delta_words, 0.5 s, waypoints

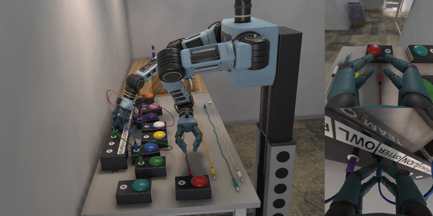R -267 602 1309, -46 84 -29, 51 -1 -86, 0, tips 19 -4 132, 19 7 132, -19 9 131, -19 -9 131. L 59 577 993, 0 53 -85, -100 0 0, 21, tips 19 19 131, 19 -19 131, -19 -19 131, -19 19 131. Base. Camera 705, -3 38 92, 100 8 0

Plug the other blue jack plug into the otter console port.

R right 18 up 31 away 14 tipaway 1 tipright 1 open 19t500486500i500512499m500510500r500490500 L left 2 down 2 tipaway 0 close 1t500501500i500500500m500500500r500501499 B500500500
